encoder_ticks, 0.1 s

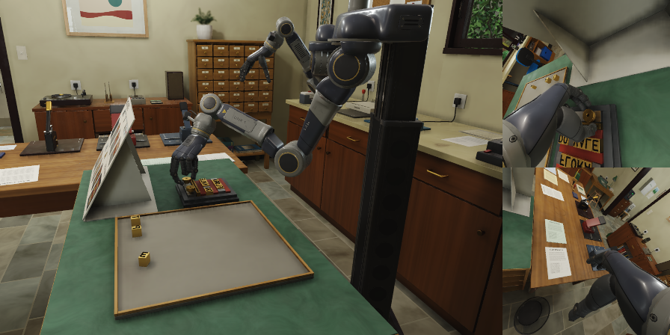R joints 93 72 -43 122 75 -108 27, 340 -401 312, 0 0 -100, 97 -26 0, 96, tips 15 -12 123, 21 106 124, 4 106 125, -13 107 122, -28 104 102. L joints -27 32 3 79 -34 -98 64, 536 102 49, -4 -5 -100, -65 -75 6, 35, tips 15 -21 124, 24 -72 125, 6 -72 125, -10 -40 66, -22 -39 59. Torso joints 582. Base. Camera 297 1156 446, 3 -95 -32, -100 -4 2
3101,2870,1559,3438,2902,822,2352,96,15,-12,123,21,106,124,4,106,125,-13,107,122,-28,104,102,1746,2411,2083,2951,1665,929,2776,35,15,-21,124,24,-72,125,6,-72,125,-10,-40,66,-22,-39,59,582,0,0,2048

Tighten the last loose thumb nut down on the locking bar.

3101,2870,1559,3438,2902,823,2352,96,15,-12,123,21,106,124,4,106,125,-13,107,122,-28,104,102,1746,2411,2083,2949,1665,931,2776,34,15,-24,124,24,-69,125,6,-69,125,-10,-40,66,-21,-40,59,582,0,0,2048
